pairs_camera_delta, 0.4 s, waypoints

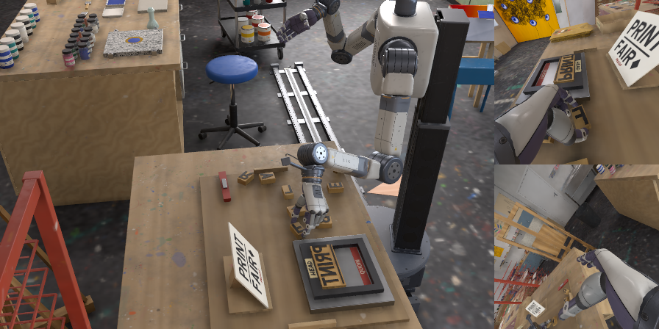R 173 -504 1952, -26 68 -69, -88 12 45, 96, tips 15 -12 123, 21 106 124, 4 106 125, -13 107 122, -28 104 102. L 156 187 1545, -37 84 39, -42 -52 74, 30, tips 15 -15 124, 15 -77 126, 6 -43 74, -10 -40 65, -21 -39 59. Base. Camera 1092, -2 -81 -58

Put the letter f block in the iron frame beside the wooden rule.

R: position x=+0 y=+0 z=+0 | L: position x=+6 y=-27 z=-27 rotation rx=+0.1 ry=+4.2 rz=+3.1 grip=-16 thumb thumb_x=+1 thumb_y=-13 thumb_z=-2 index index_x=+1 index_y=+14 index_z=-2 middle middle_x=+1 middle_y=+0 middle_z=-5 ring ring_x=+0 ring_y=+0 ring_z=-4 little little_x=+1 little_y=-1 little_z=-4 | base forward=+0 left=+0 turn_left=+0.0
